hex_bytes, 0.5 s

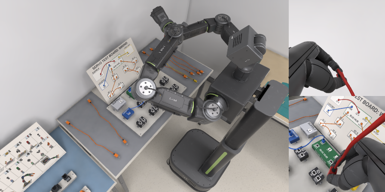R 95 1001 906, 8 91 -41, -93 21 29, 2, tips 13 27 104, 16 47 105, 5 36 60, -8 34 54, -18 33 49. L 50 645 927, -28 52 81, 43 82 -38, 2, tips 13 -28 104, 14 -48 105, 5 -38 53, -9 -36 47, -18 -35 43. Base. Camera 2067, -1 84 55, 100 2 0

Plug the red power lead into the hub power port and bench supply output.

800800800800800800FFF8158117F68027EF7FD8008027C08017FF7DF7FC8007DF800800800800800800FFF800800800800800800800800800800800800800800800800800800
